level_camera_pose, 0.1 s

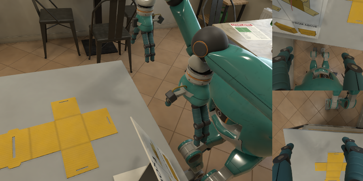R 53 437 759, 0 100 0, 46 0 -89, 126, tips 0 -75 146, 12 74 147, -12 74 147. L 165 437 390, 0 100 0, -46 0 89, 126, tips 0 75 145, 12 -74 147, -12 -74 147. Base. Camera 639, 5 66 75, 100 -8 0
R513609440500600500546500411126t500500500i500500500m500500500 L541609347500600500454500589126t500500500i500500500m500500500 B500500500

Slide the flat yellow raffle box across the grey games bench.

B501497500
